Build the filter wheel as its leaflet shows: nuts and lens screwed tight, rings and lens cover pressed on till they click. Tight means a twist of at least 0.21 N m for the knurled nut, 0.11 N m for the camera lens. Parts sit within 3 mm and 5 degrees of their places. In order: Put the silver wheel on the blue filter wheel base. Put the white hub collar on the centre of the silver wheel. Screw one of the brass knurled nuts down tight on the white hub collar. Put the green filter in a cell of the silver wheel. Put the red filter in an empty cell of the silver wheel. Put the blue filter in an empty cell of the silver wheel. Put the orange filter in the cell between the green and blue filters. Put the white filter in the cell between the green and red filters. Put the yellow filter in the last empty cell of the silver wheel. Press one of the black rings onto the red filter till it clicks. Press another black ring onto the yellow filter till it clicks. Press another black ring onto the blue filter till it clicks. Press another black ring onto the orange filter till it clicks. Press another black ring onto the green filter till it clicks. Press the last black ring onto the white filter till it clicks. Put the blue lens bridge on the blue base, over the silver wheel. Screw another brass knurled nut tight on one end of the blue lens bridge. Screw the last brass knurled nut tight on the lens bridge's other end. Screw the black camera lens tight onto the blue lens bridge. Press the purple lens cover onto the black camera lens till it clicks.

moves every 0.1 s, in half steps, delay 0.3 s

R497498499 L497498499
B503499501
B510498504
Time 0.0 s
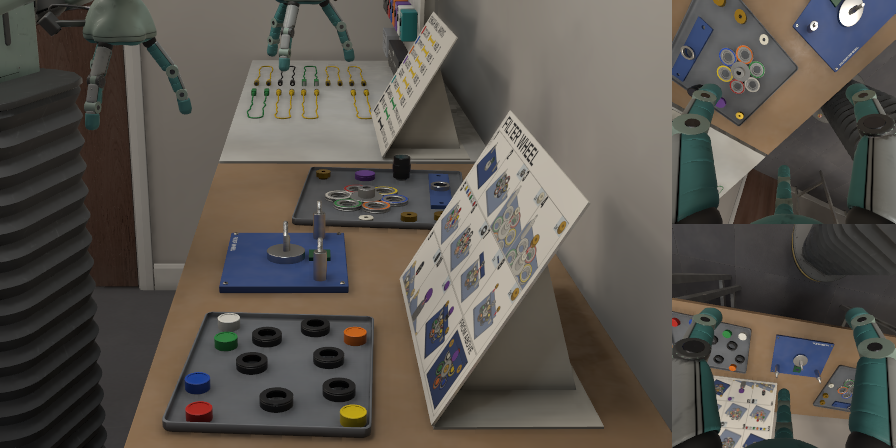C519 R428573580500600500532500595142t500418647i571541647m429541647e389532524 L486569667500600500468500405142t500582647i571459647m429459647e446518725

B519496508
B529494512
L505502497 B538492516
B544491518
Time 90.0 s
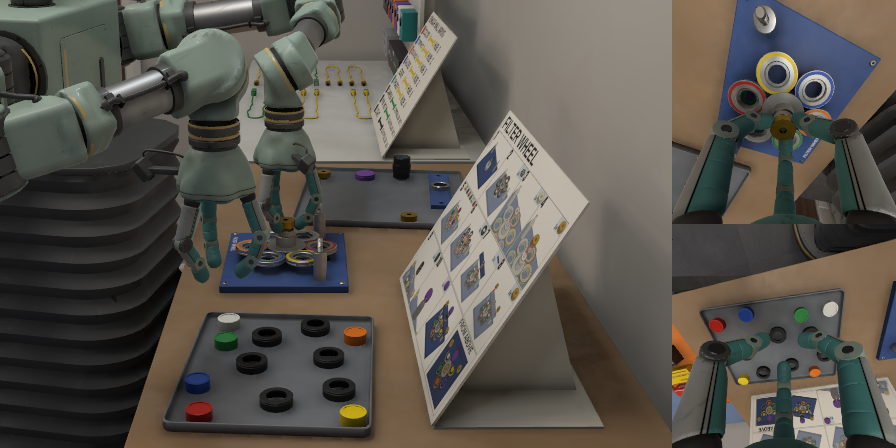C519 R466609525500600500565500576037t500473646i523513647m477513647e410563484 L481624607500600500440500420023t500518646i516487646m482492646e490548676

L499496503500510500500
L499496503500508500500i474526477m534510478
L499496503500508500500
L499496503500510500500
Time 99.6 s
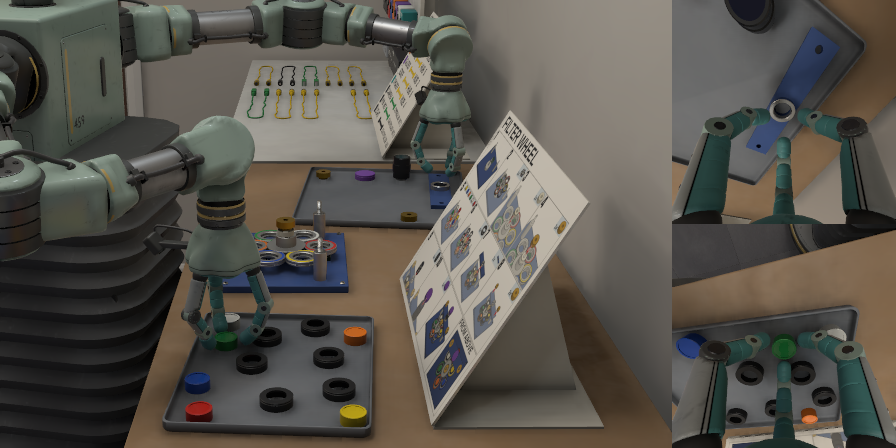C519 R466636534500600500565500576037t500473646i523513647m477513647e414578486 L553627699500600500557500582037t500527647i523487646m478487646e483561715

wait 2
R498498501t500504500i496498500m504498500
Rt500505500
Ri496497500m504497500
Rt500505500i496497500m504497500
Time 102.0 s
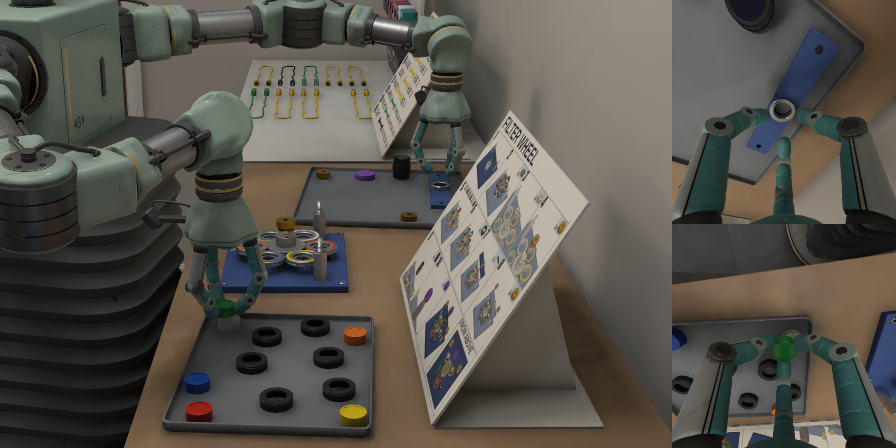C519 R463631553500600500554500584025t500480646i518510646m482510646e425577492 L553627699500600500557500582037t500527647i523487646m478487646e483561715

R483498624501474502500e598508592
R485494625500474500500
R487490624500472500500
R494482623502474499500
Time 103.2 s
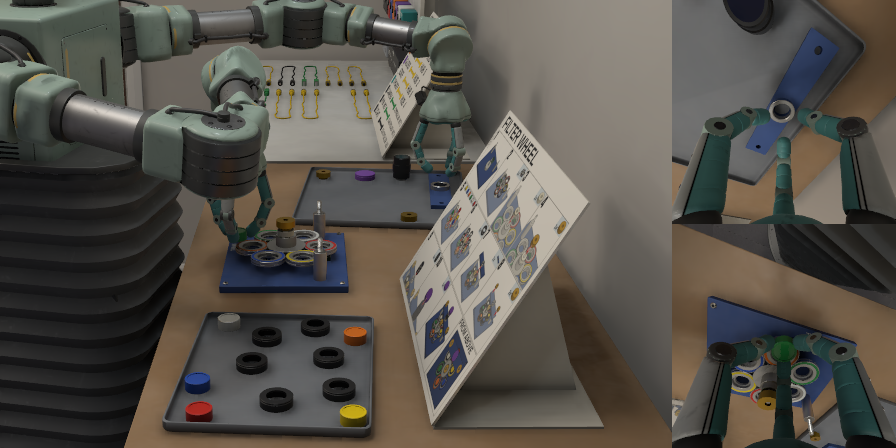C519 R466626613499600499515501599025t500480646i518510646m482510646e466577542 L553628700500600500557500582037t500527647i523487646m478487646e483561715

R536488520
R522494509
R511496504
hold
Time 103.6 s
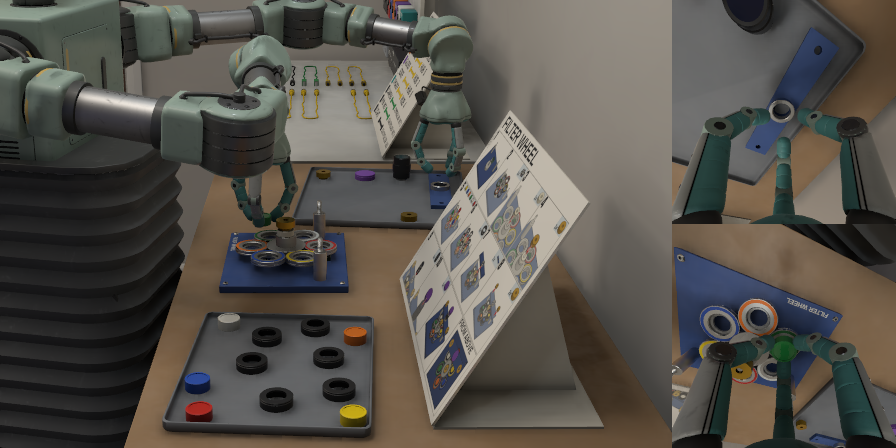C519 R473624619499600500514500599025t500480646i518510646m482510646e469574549 L553627699500600500557500582037t500527647i523487646m478487646e483561715

hold
hold
hold
hold
R496498497
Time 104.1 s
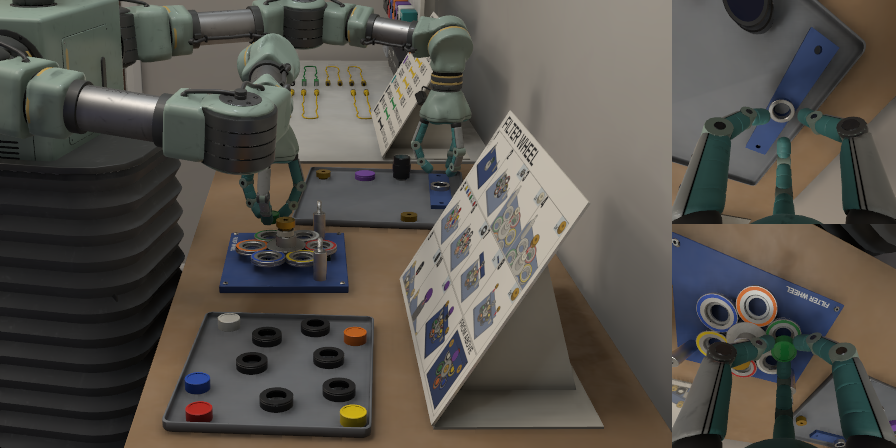C519 R475624619500600500514500599025t500480646i518510646m482510646e469574550 L553627699500600500557500582037t500527647i523487646m478487646e483561715

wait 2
R496508497
R496518495
R496526495
R498526496
R497520499
R497516499
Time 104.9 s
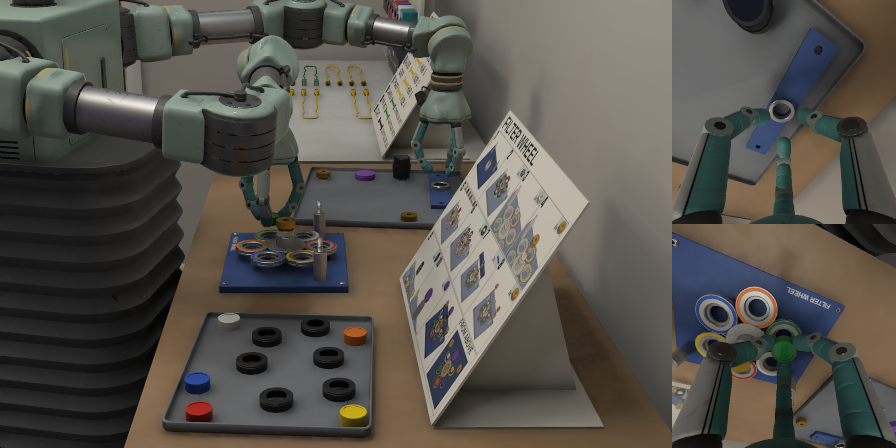C519 R475626619500600500514500599025t500480646i518510646m482510646e468575550 L553627699500600500557500582037t500527647i523487646m478487646e483561715

hold
hold
hold
hold
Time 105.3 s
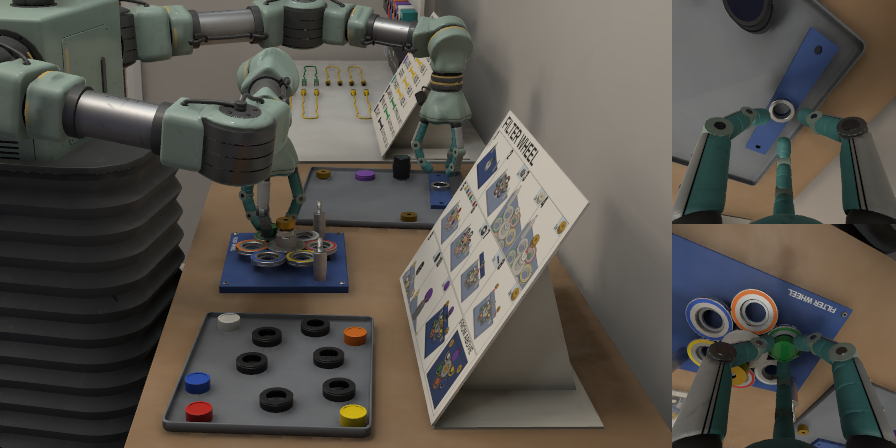C519 R475630619500600500514500599025t500480646i518510646m482510646e468578550 L553627699500600500557500582037t500527647i523487646m478487646e483561715

Rt500505498i495496498m505496498
Rt500499500i499500500m501500500
Rt500498500i501501500m499501500
Rt500497500i502501500m498501500
Rt500497500i503502500m497502500
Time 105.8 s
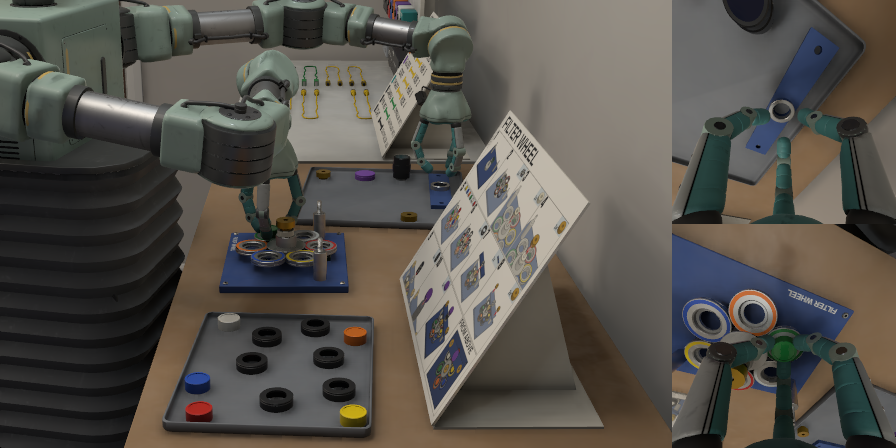C519 R475630619500600500514500599026t500479646i518510646m482510646e468578550 L553627699500600500557500582037t500527647i523487646m478487646e483561715

Rt500497500
Ri502501500m497502500
hold
R499492498m498501500
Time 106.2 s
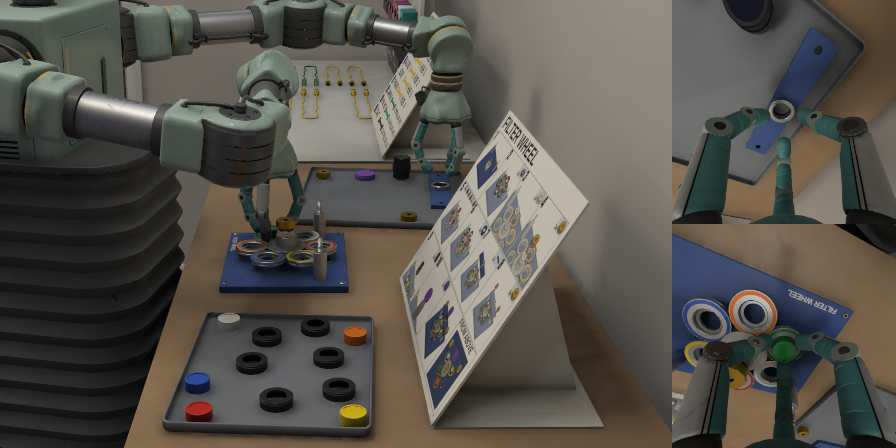C519 R475630619500600500514500599032t500475646i520512646m480512646e468578549 L553627699500600500557500582037t500527647i523487646m478487646e483561715

R499482498
R497466495499502498500
R497450488499506498500i501501500
R494436470500512500500t500499500
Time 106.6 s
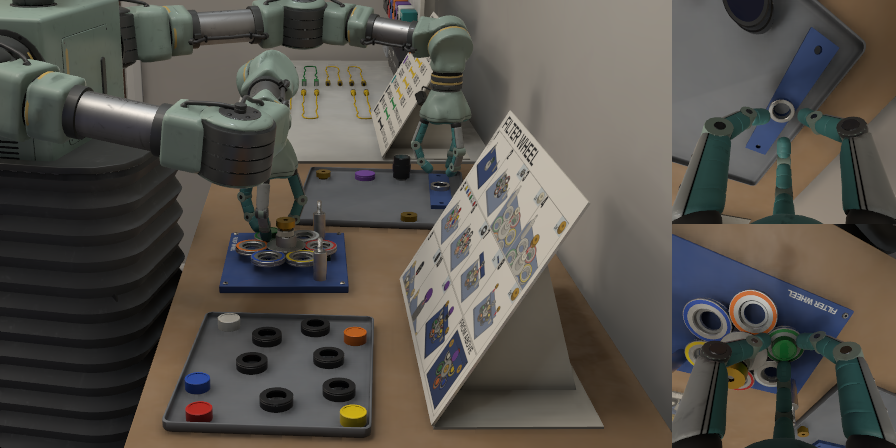C519 R475630619500600500514500599035t500474646i521512646m477513646e468577549 L553628699500600500557500582037t500527647i523487646m478487646e483561715

R493430445500518500500
R491436413500522500500i501500500
R488446385500524500500
R488460366500526500500
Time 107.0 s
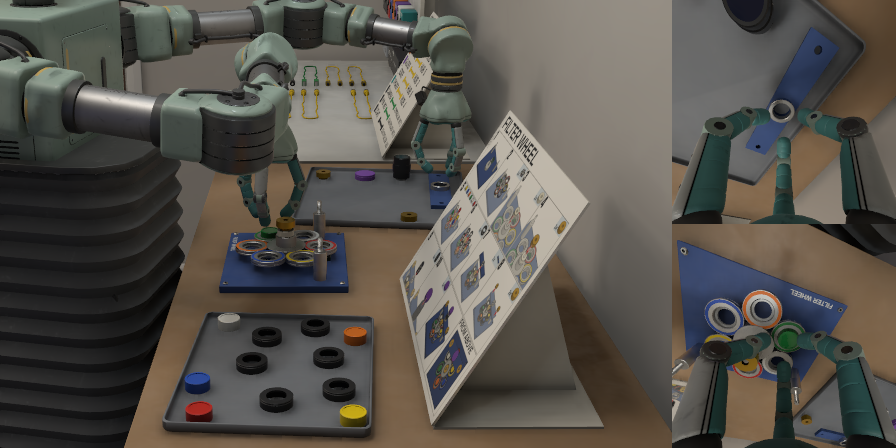C519 R474621615500600500519500598036t500474646i522513646m477513646e468571546 L553628700500600500557500582037t500527647i523487646m478487646e483561715

R486472358500528500500
R486482353500530500500
R486490353500530500500
R486496353500528500500
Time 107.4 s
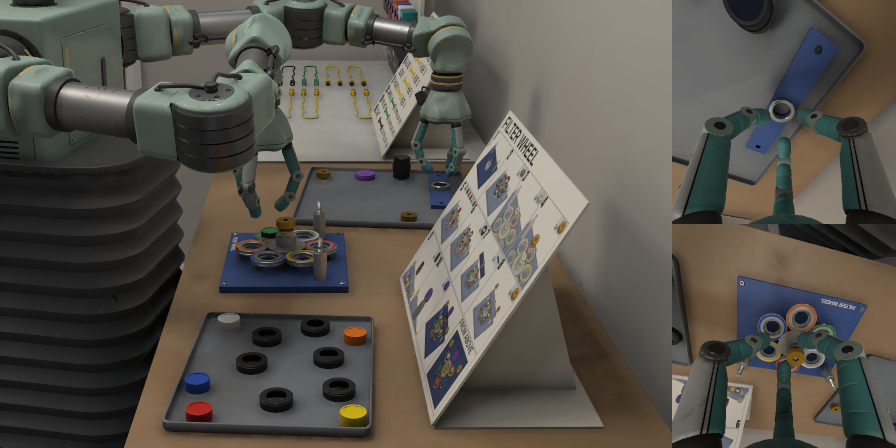C519 R473613595500600500533500594037t500474646i523513646m477513646e461567527 L553627699500600500557500582037t500527647i523487646m478487646e483561715

R486500353500528500500
R486504353498528501500
R486508353498530501500
R486510353498530501500
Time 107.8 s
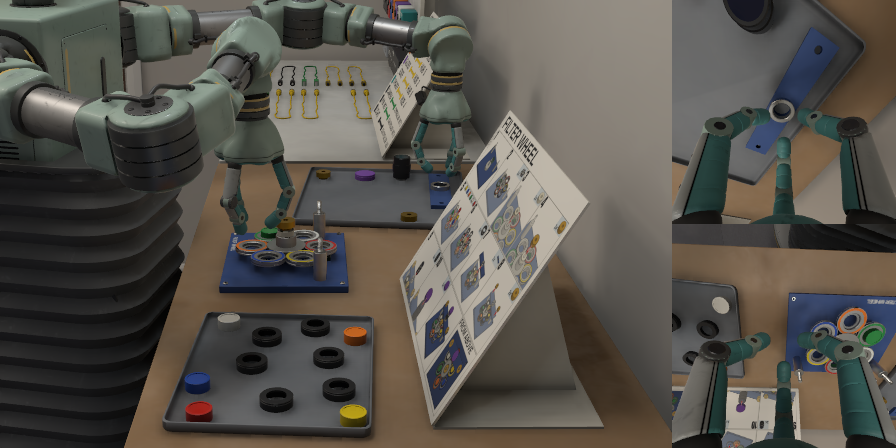C519 R471612571501600500548499587037t500474646i523513646m477513646e446567506 L553627699500600500557500582037t500527647i523487646m478487646e483561715

R486512353500530500500
R486514353500528500500
R487518355500528500500
R487520355498528501500
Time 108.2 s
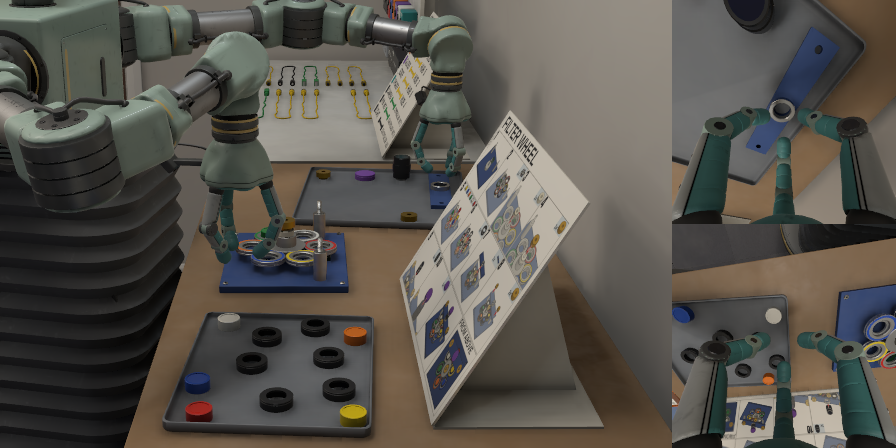C519 R468614546500600500563500578037t500474646i523513646m477513646e426567491 L553627699500600500557500582037t500527647i523487646m478487646e483561715

R487522355497528499500
R487522355497528499500
R486526358499530498500
R487526364500528500500
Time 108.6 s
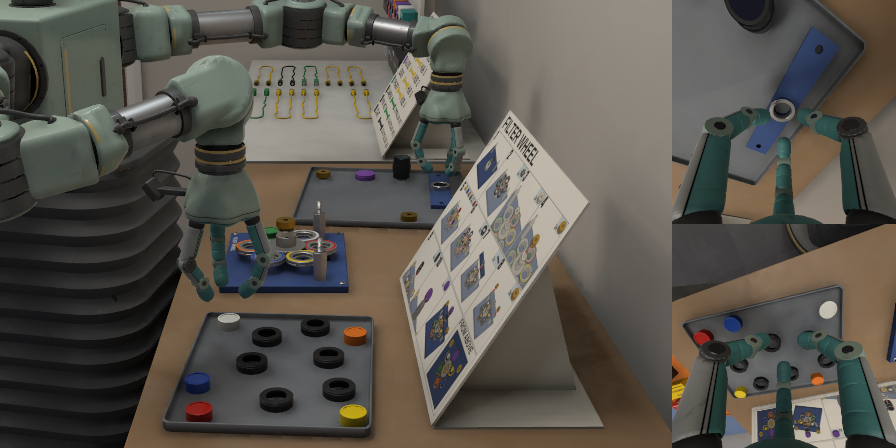C519 R466618519500600500576500565037t500474646i523513646m477513646e408568483 L553627699500600500557500582037t500527647i523487646m478487646e483561715

R487528377500526500500
R491526400497520499500
R493524426497516499500
R495518453497510499500
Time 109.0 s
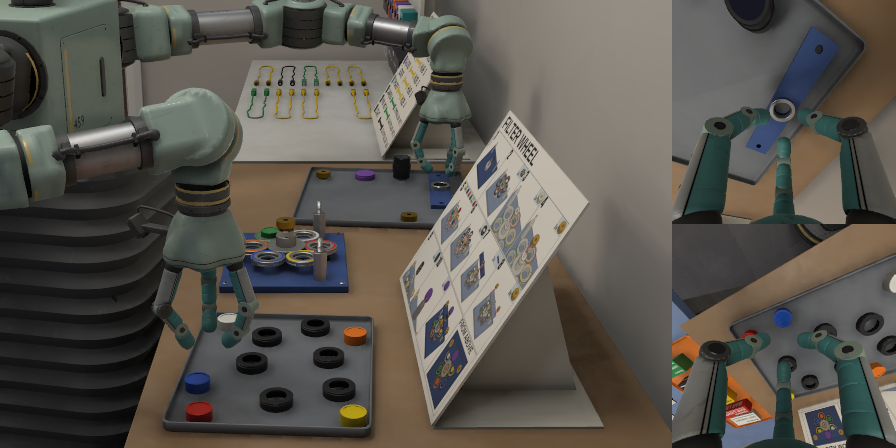C519 R464622499500600501584500554037t500474646i523513646m477513646e396568480 L553627699500600500557500582037t500527647i523487646m478487646e483561715

R497510475
hold
hold
hold
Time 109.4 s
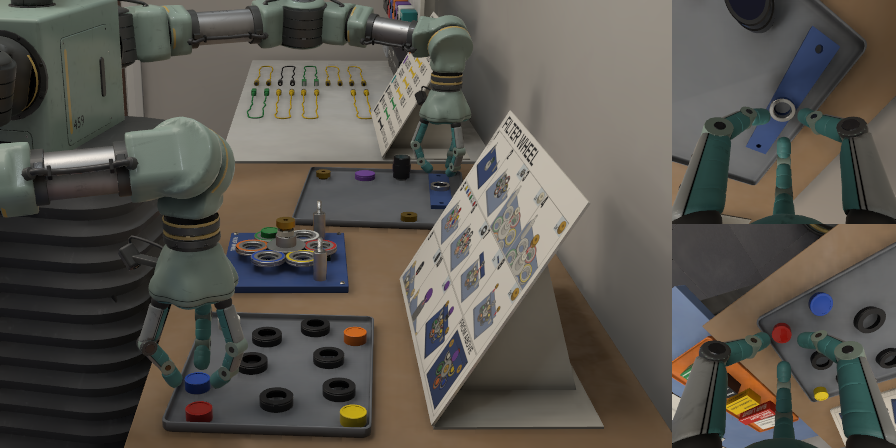C519 R463626489500600500588500548037t500474646i523513646m477513646e393569480 L553627699500600500557500582037t500527647i523487646m478487646e483561715

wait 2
R497496504
R498496505
hold
R500496504
hold
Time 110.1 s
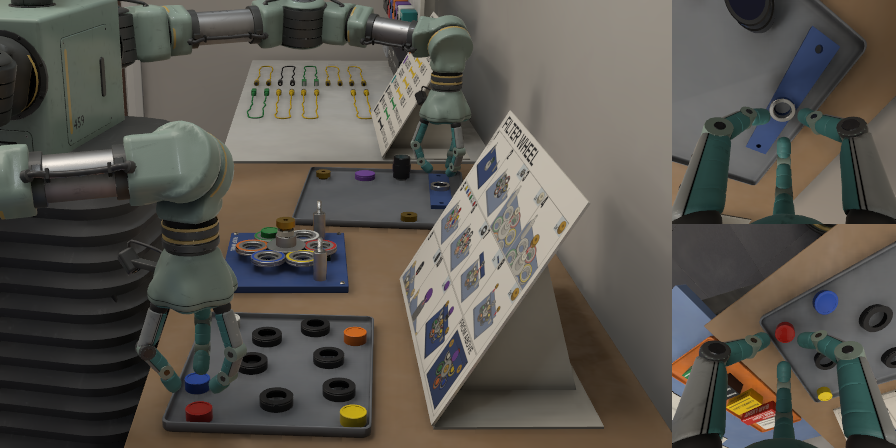C519 R463627489500600500588500548037t500474646i523513646m477513646e393569479 L553627699500600500557500582037t500527647i523487646m478487646e483561715

hold
hold
R497512499
R497526499503502501500
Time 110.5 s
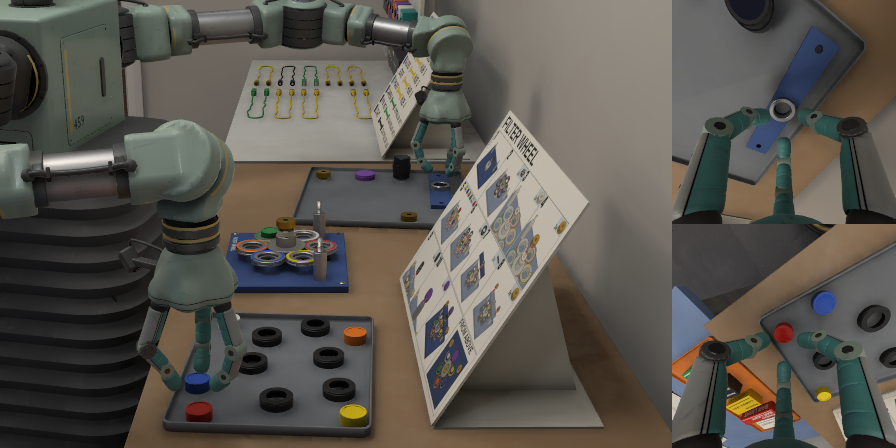C519 R463626489500600500588500548037t500474646i523513646m477513646e393569480 L553627699500600500557500582037t500527647i523487646m478487646e483561715

R496536500
R496534502
R498526501500500500500
R498520501
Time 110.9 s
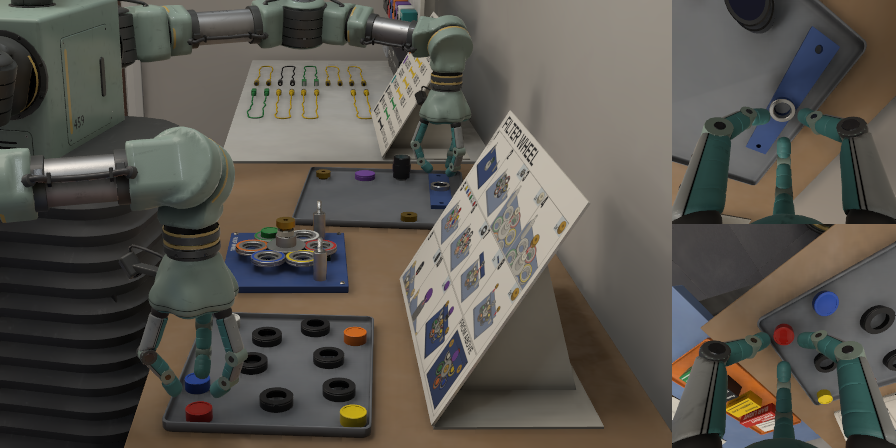C519 R463630489500600501588500547037t500474646i523513646m477513646e393570480 L553627699500600500557500582037t500527647i523487646m478487646e483561715

R498516501
R498514501
R498512501
R498510501
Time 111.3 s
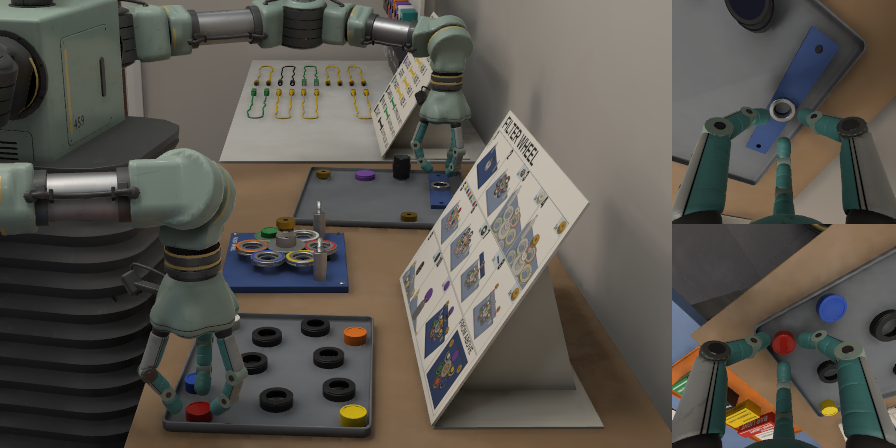C519 R463635489500600501588500547037t500474646i523513646m477513646e393572480 L553627699500600500557500582037t500527647i523487646m478487646e483561715

R498506501
hold
hold
hold
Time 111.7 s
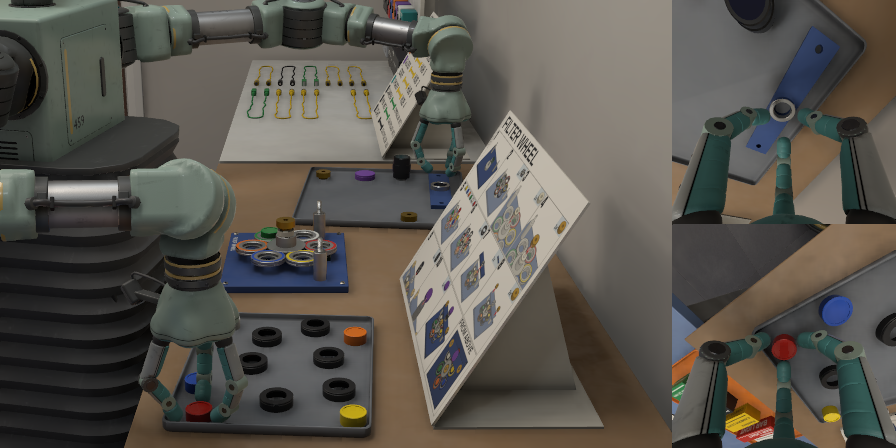C519 R463637489500600501588500547037t500474646i523513646m477513646e393572480 L553627699500600500557500582037t500527647i523487646m478487646e483561715

Rt500504500i497498500m503498500
Ri496498500m504498500
Rt500504500i496498500
Rt500504500i496498500m504498500
Rt500504500i496498500m504498500
Rt500499500i499500500m504498500
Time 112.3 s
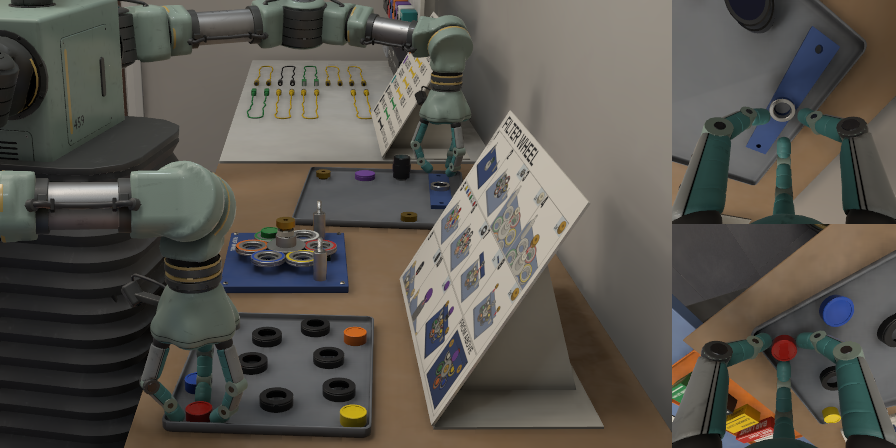C519 R463637489500600501588500547030t500477646i520511647m480511646e393572480 L553627699500600500557500582037t500527647i523487646m478487646e483561715

Rt500502499i496498498m503498498
Rt500506497i492495496m507496496
Rt500510496i489493494m510495494
Rt500507497i492495496m507496496
Rm507496497
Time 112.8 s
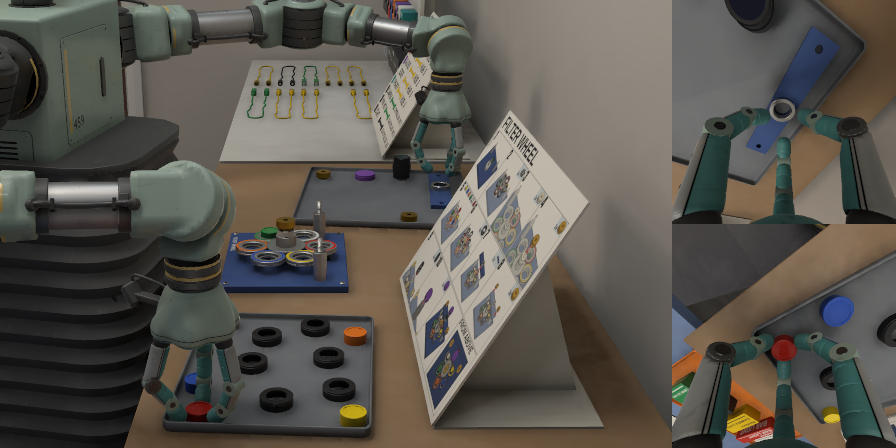C519 R463637489500600501588500547027t500478647i519511647m482510647e393572480 L553627699500600500557500582037t500527647i523487646m478487646e483561715

hold
R496496502i492495496
R496486502
R498476505t500507498i491494496m508495497
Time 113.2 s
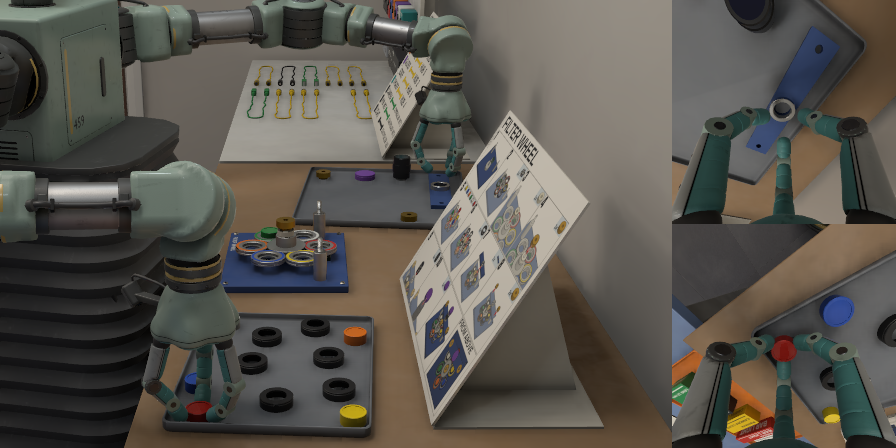C519 R463637489500600501588500547025t500479646i518510646m482510646e393572480 L553627699500600500557500582037t500527647i523487646m478487646e483561715

R508470516499494498500t500507497
R519472535499490498500m509495496
R535478558500482500500t500508497
R546484580500478500500
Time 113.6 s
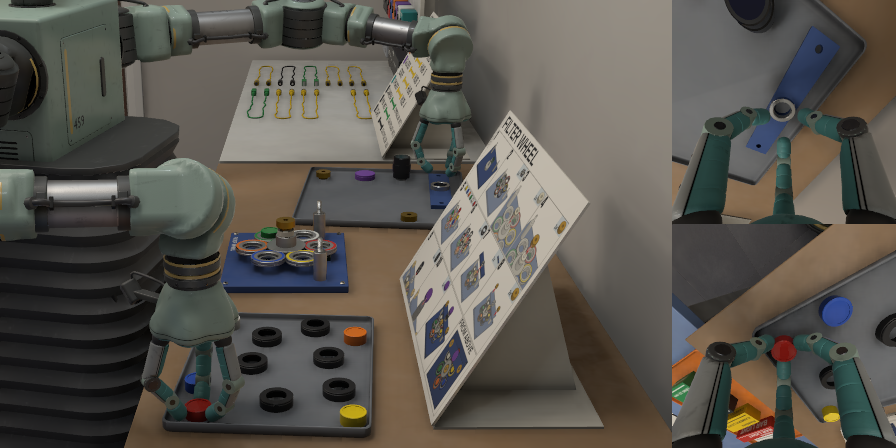C519 R463634490500600501588500548025t500479646i518510646m482510646e393572480 L553627699500600500557500582037t500527647i523487646m478487646e483561715

R557488599500472500500i490493495e589502523
R563492611498468501500m510495496e600506531
R568492616500466500500e605506538
R567494619500466500500
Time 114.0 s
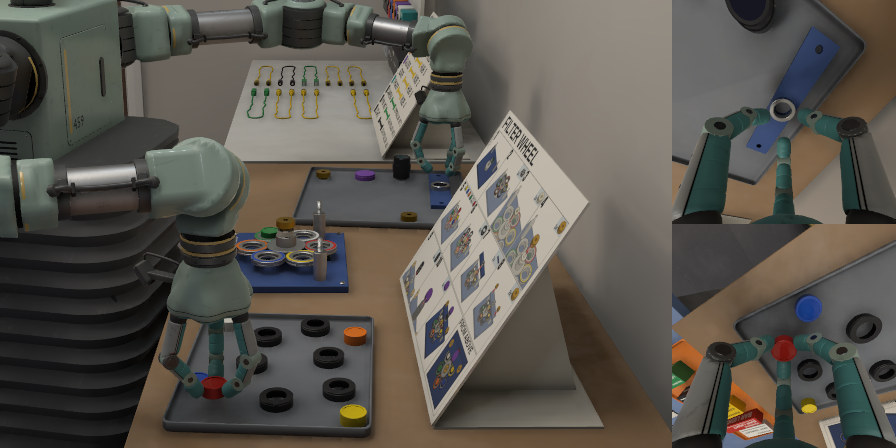C519 R471632501500600501582500557025t500479646i518510646m482510646e402572482 L553627699500600500557500582037t500527647i523487646m478487646e483561715

R565496620500466500500t500509496m510494495
R563498620499466498500i489493494
R563498620499466498500
R562498621500466500500
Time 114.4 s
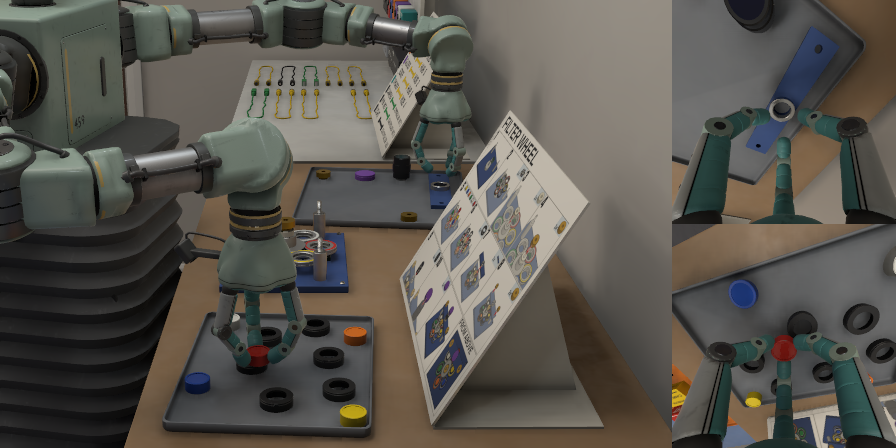C519 R481631517500600500571500570025t500479646i518510646m483510646e419573488 L553627699500600500557500582037t500527647i523487646m478487646e483561715

R560496622500466500500
R556492624502466499500
R551480622501466497500
R546466622501466497500
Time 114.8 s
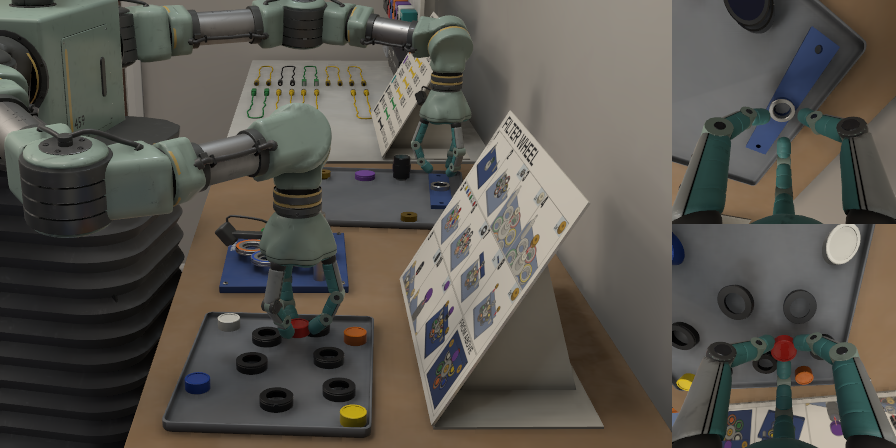C519 R492631537500600500556500583025t500479646i518510646m483510646e436574499 L553627699500600500557500582037t500527647i523487646m478487646e483561715

R540454623499468498500
R536452623500468500500
R527460627500468500500
R519472629500466500500
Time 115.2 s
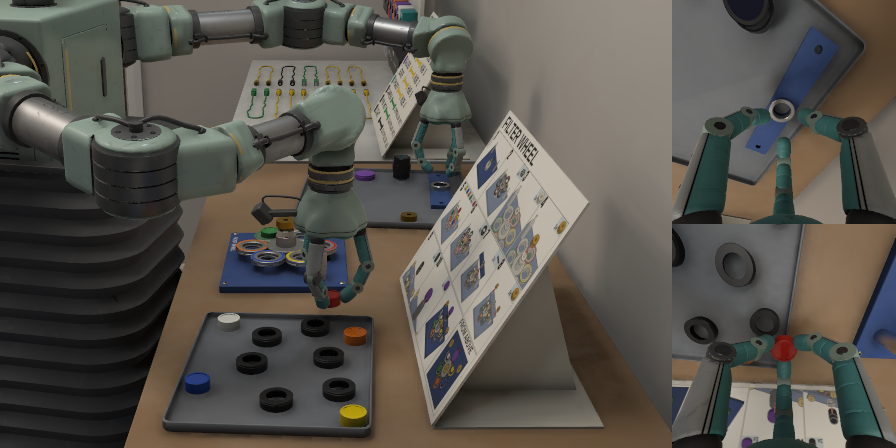C519 R502627560500600500536500593025t500479646i518510646m483510646e450571512 L553627699500600500557500582037t500527647i523487646m478487646e483561715

R506492631501466497500
R492508629502468499500
R475514621502478499500
R459508611
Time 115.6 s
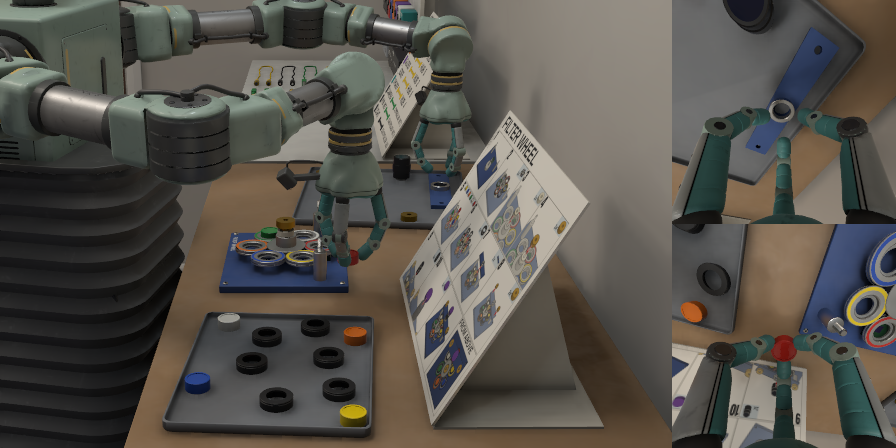C519 R507622578500600499520501598025t500479646i518510646m483510646e461567528 L553627699500600500557500582037t500527647i523487646m478487646e483561715

R447502593
R443498575
R449498551
R459498535500500500500
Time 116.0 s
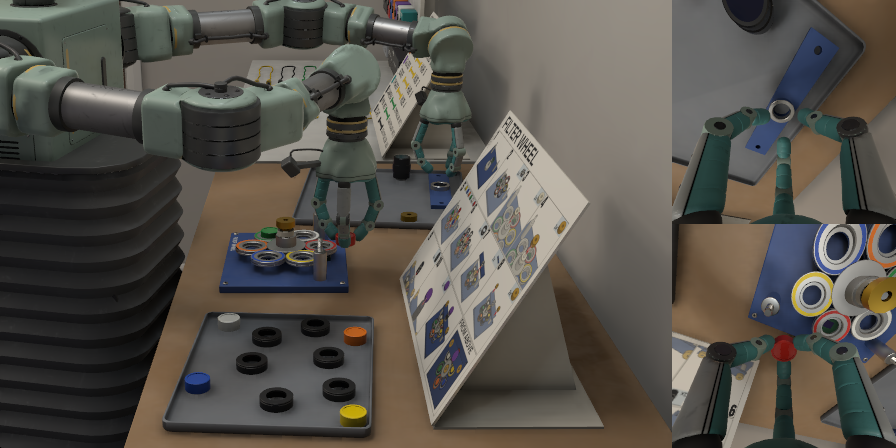C519 R502624601500600500508500600025t500479646i518510646m483510646e466569540 L553628699500600500557500582037t500527647i523487646m478487646e483561715

R475498517
R486498507
hold
hold
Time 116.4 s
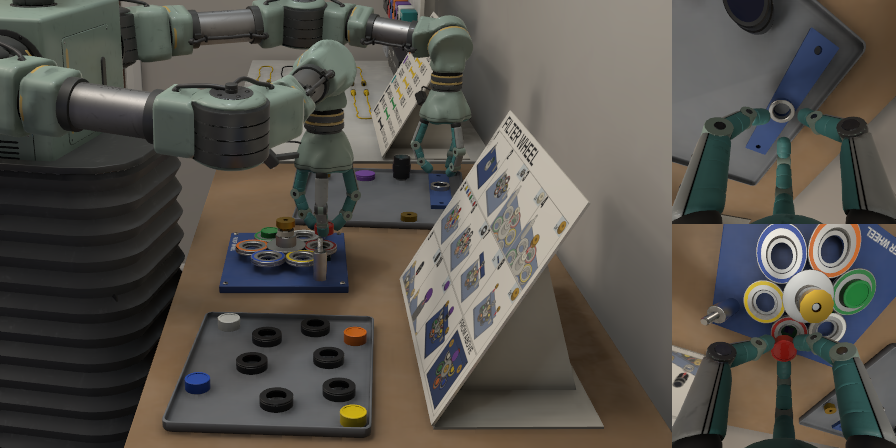C519 R496624608501600500508500600025t500479646i518510646m483510646e467571544 L553627699500600500557500582037t500527647i523487646m478487646e483561715

R497496499
hold
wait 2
R497498495
hold
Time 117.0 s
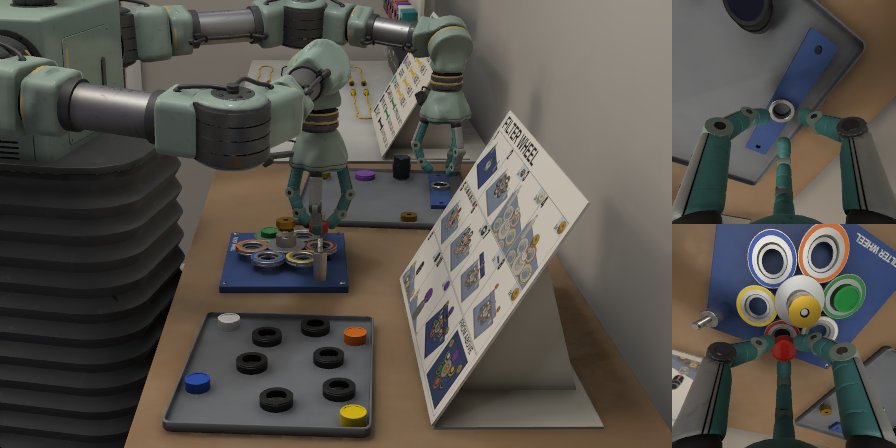C519 R495624609500600500508500600025t500479646i518510646m483510646e467571544 L553627699500600500557500582037t500527647i523487646m478487646e483561715

hold
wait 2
R499508498
R502518499
R502524499i490492495m510493495
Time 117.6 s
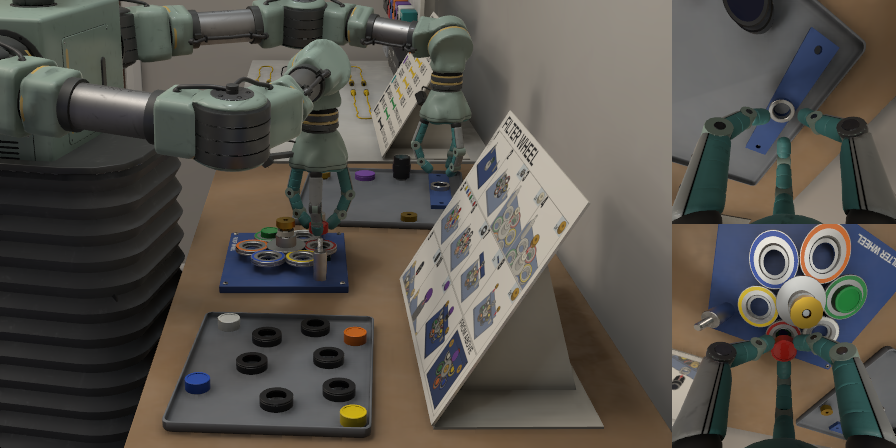C519 R495624608500600500508500600025t500479646i518510646m483510646e467571543 L553627699500600500557500582037t500527647i523487646m478487646e483561715

R500524500
R497520499
R497516499
hold
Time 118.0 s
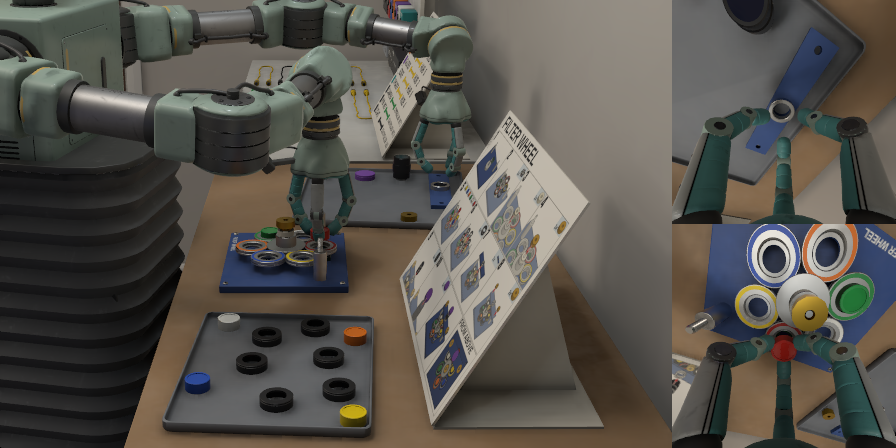C519 R495628608500600500508500600025t500479646i518510646m483510646e467573544 L553627699500600500557500582037t500527647i523487646m478487646e483561715

hold
hold
R496498497
hold
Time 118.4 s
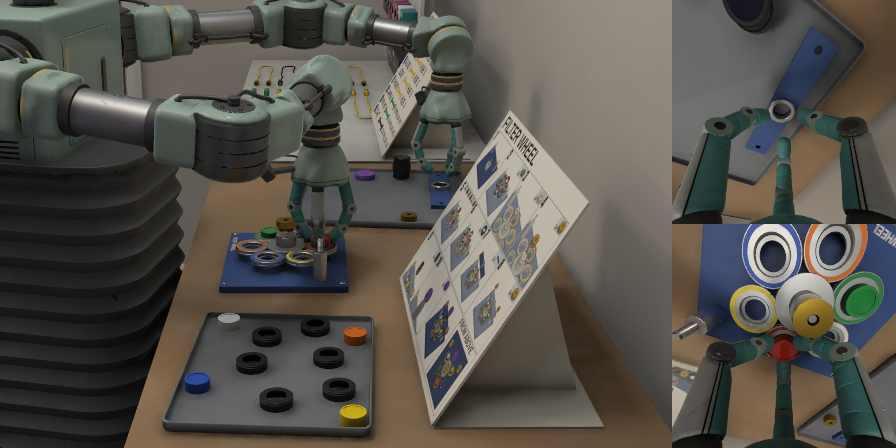C519 R495630608500600500508500600025t500479646i518510646m483510646e467575544 L553627699500600500557500582037t500527647i523487646m478487646e483561715

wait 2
Rt500507497i492494497m508495496
Rt500503499i497498499m503498499
Rt500499500i501500500m499500500
Rt500498500i502501500m498501500
R497498499t500497500i503502500m497502500
Rt500497500
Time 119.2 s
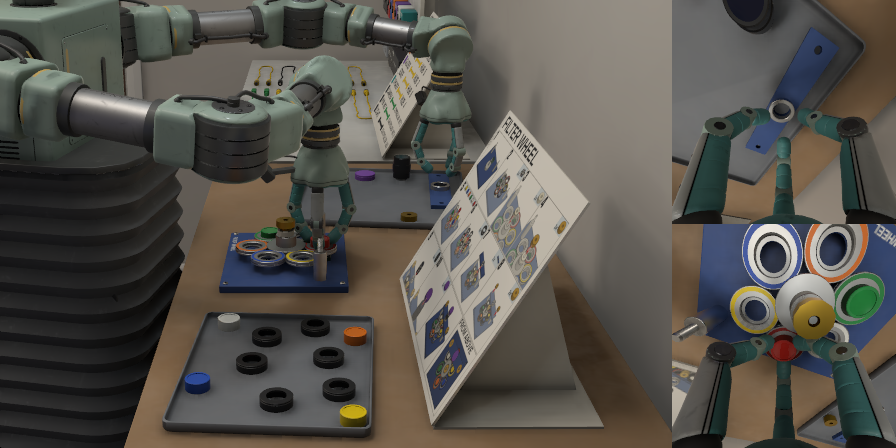C519 R495630608500600500508500600026t500478646i518510646m482510646e467575544 L553627699500600500557500582037t500527647i523487646m478487646e483561715

Ri502501500
Rt500499500i502501500
R497496499
R497488499
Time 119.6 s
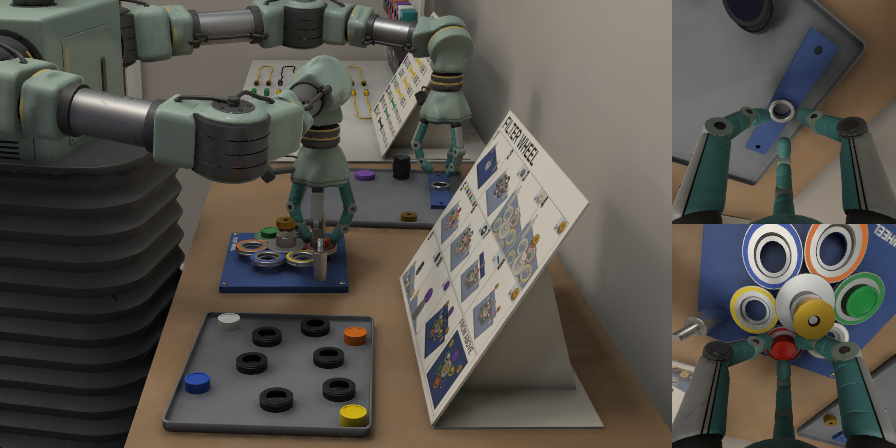C519 R495630608500600500508500600032t500475646i521511646m480511646e467575544 L553627699500600500557500582037t500527647i523487646m478487646e483561715

R497476499
R496456495500502500500m499501500
R496440491500506500500t500499500m498501500
R489424474500510500500i500501500
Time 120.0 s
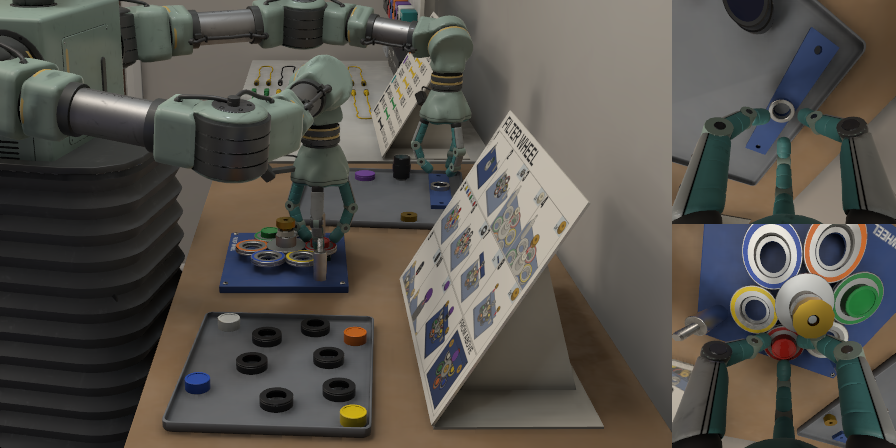C519 R495629608500600500508500600034t500475646i522512646m479512646e467574544 L553628699500600500557500582037t500527647i523487646m478487646e483561715

R484416454500512500500
R475418426500514500500m499501500
R467430400500516500500i501500500
R460448382501518502500
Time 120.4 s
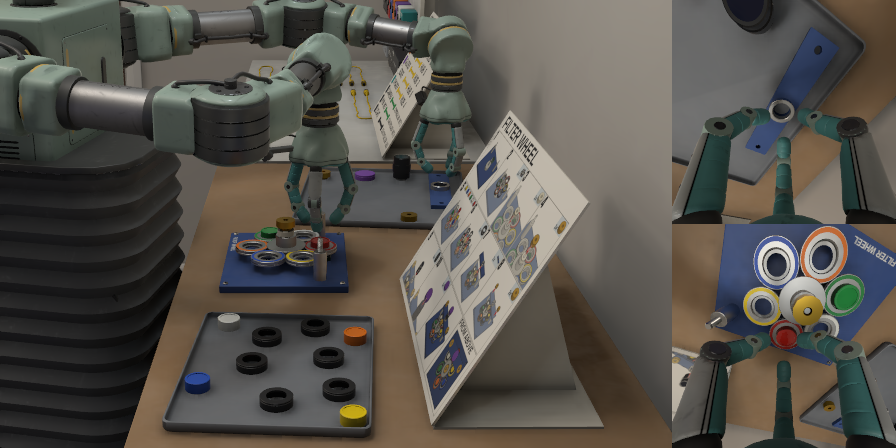C519 R494618605500600500513500599036t500474646i522513646m478513646e467567541 L553628699500600500557500582037t500527647i523487646m478487646e483561715

R457464372501518502500
R457482367501518502500
R456492365500516500500
R455502366498516501500
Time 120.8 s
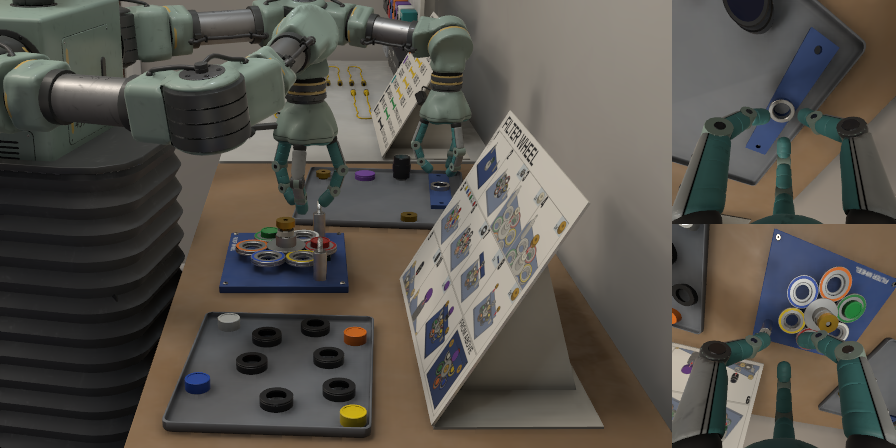C519 R488609588500600500522500598037t500474646i523513646m477513646e459561524 L553627699500600500557500582037t500527647i523487646m478487646e483561715

R455508366498518501500
R455514366498518501500
R456518365500518500500
R455524366500518500500
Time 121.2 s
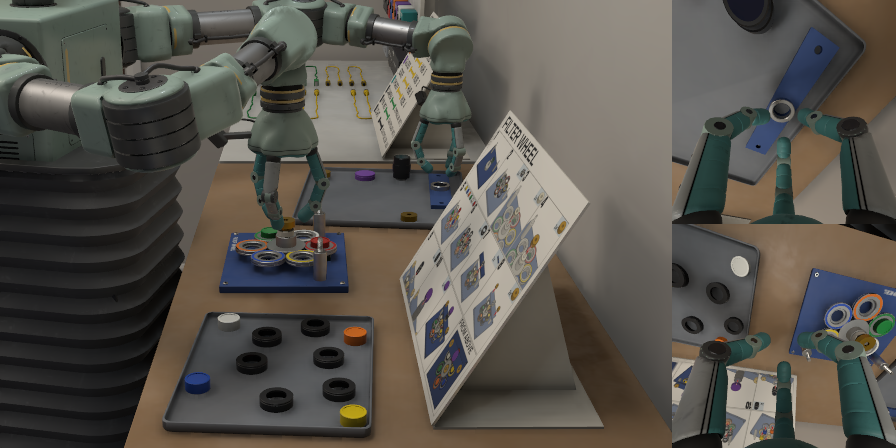C519 R480609563500600500533500594037t500474646i523513646m477513646e445561506 L553627699500600500557500582037t500527647i523487646m478487646e483561715

R456526368500518500500
R456530370498518501500
R456532370498518501500
R457538372498516501500
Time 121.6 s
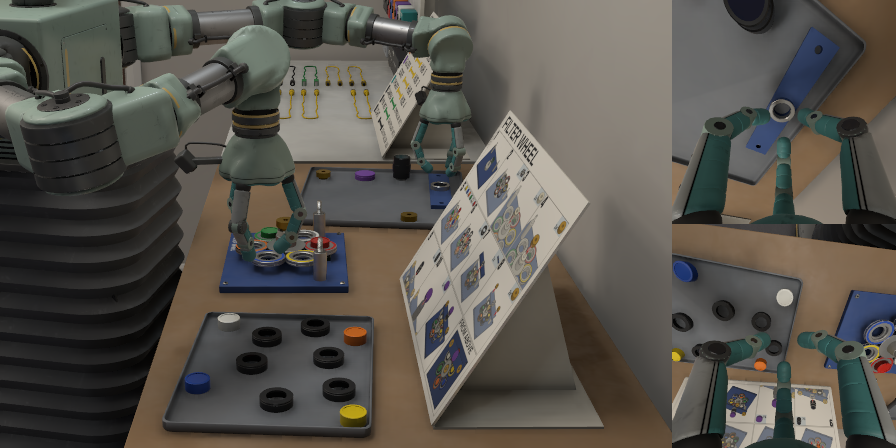C519 R474612544500600500541500591037t500474646i523513646m477513646e427564492 L553627699500600500557500582037t500527647i523487646m478487646e483561715

R458538374500516500500
R462540385500516500500
R466538399500514500500
R474534424498512501500
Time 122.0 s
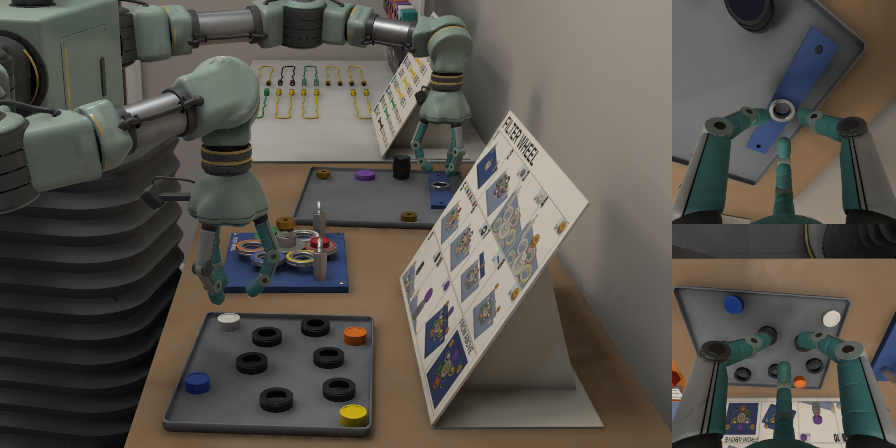C519 R466620520500600500551500586037t500474646i523513646m477513646e409566483 L553627699500600500557500582037t500527647i523487646m478487646e483561715

R483528446497508499500
R490518469
hold
R496500497500502500500
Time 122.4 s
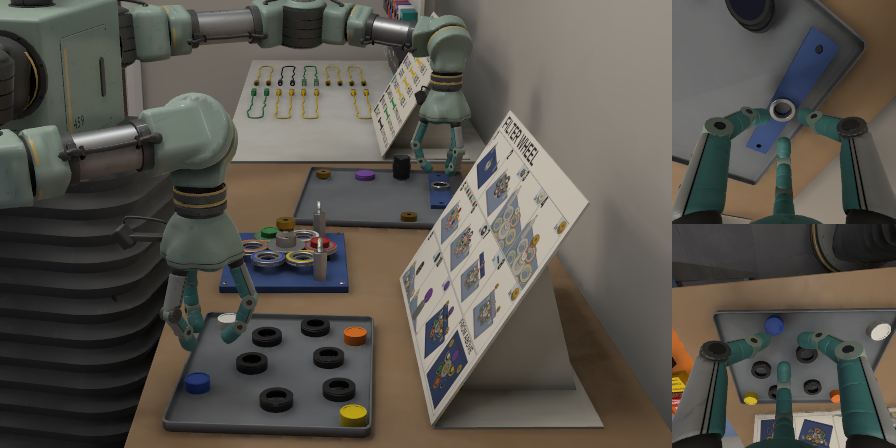C519 R462625508500600500556500583037t500474646i523513646m477513646e397568480 L553627699501600500557500582037t500527647i523487646m478487646e483561715

hold
hold
hold
hold
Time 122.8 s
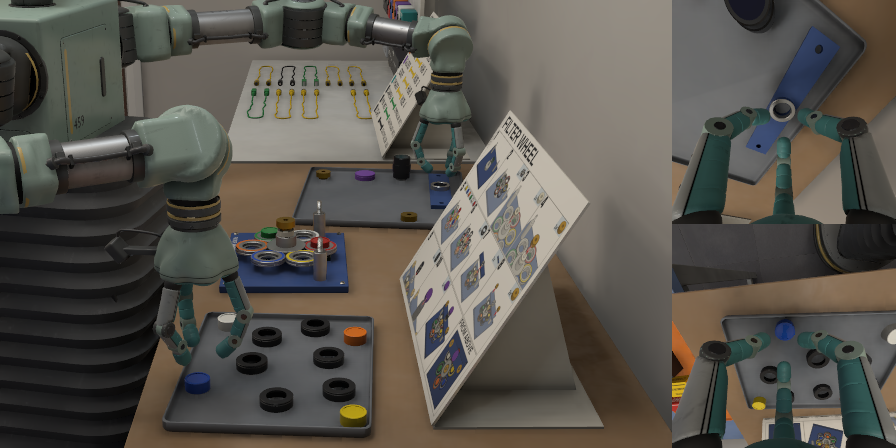C519 R462626506500600500557500582037t500474646i523513646m477513646e396568480 L553627699500600500557500582037t500527647i523487646m478487646e483561715

hold
R499498503
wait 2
R495512504
R493528504
R493536504
R496534502
R498526501
